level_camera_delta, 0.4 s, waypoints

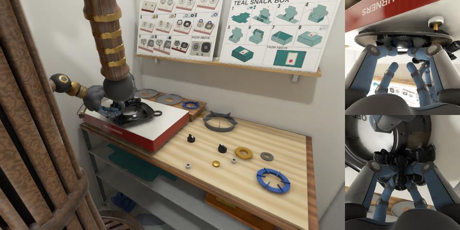R -287 400 973, 5 100 -7, -44 8 89, 16, tips 0 -21 176, 18 -2 175, -4 14 173, -21 -4 177. L -291 394 834, 67 61 42, -74 56 36, 39, tips 0 29 179, 30 0 179, 0 -30 179, -29 0 179. Base. Camera 1362, -1 47 88, 100 1 0

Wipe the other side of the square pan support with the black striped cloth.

R499504498499500500485t500533475i457503462m503459464r548504459 L500507501500500501508t500507503i508510503m500500500r500500500 B500500500
